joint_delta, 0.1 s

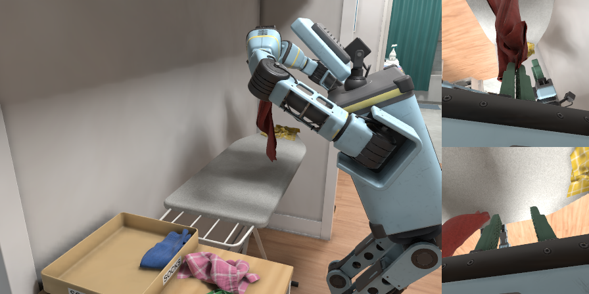R joints 141 57 -86 90 -75 115 -140, 482 -376 1170, 0 0 -100, -7 -100 0, 49. L joints 143 1 -77 75 117 -73 142, 431 -175 1259, 4 -59 -80, 86 -38 33, 4. Torso joints 418. Base. Camera 155 1249 1466, 30 -90 -33, -95 -32 -1

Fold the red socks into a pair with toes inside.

L500500500500500500501498 B500500500
